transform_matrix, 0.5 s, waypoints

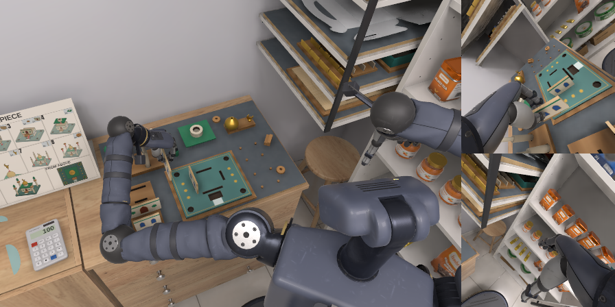R 330 0 444, 0 0 -100, 87 -50 0, 96, tips 15 -12 123, 21 106 124, 4 106 125, -13 107 122, -28 104 102. L 290 588 147, 6 6 -100, -74 68 0, 2, tips 15 -38 124, 24 -53 125, 6 -55 125, -10 -42 56, -22 -42 51. Base. Camera -282 148 1077, 57 21 -79, 38 -93 2
right matrix: 0.498 0.867 0.004 0.330 0.867 -0.498 -0.001 0.000 0.001 0.004 -1.000 0.444; gripper: 0.096; thumb: 0.015 -0.012 0.123; index: 0.021 0.106 0.124; middle: 0.004 0.106 0.125; ring: -0.013 0.107 0.122; little: -0.028 0.104 0.102
left matrix: -0.675 -0.735 0.057 0.290 -0.733 0.678 0.057 0.588 -0.081 -0.003 -0.997 0.147; gripper: 0.002; thumb: 0.015 -0.038 0.124; index: 0.024 -0.053 0.125; middle: 0.006 -0.055 0.125; ring: -0.010 -0.042 0.056; little: -0.022 -0.042 0.051
base: 0.000 0.000 0.000

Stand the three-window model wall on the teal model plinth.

right matrix: 0.498 0.867 0.003 0.330 0.867 -0.498 -0.001 0.000 0.001 0.004 -1.000 0.444
left matrix: -0.894 -0.439 0.088 0.310 -0.435 0.899 0.059 0.568 -0.104 0.014 -0.994 0.154; gripper: 0.000; thumb: 0.017 -0.049 0.120; index: 0.022 -0.046 0.122; middle: 0.005 -0.050 0.122; ring: -0.010 -0.043 0.055; little: -0.021 -0.041 0.052
